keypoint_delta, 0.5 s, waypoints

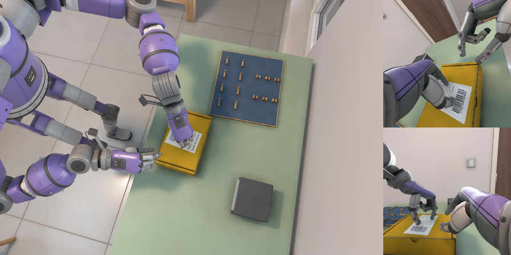R -144 799 184, 67 65 37, 73 -48 -48, 12, tips 15 28 125, 15 66 126, 7 44 74, -10 40 66. L -63 835 242, 1 100 -1, -38 1 92, 20, tips 15 -23 124, 15 -71 125, 6 -44 74, -10 -40 66. Base. Camera 912, -3 95 32, 100 3 0

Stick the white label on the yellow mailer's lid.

R491480456493526457501510475t500500500i500500500m500500500r500500500 L498507500497500505500500496t500500500i500500500m500500500r500500500 B500500500
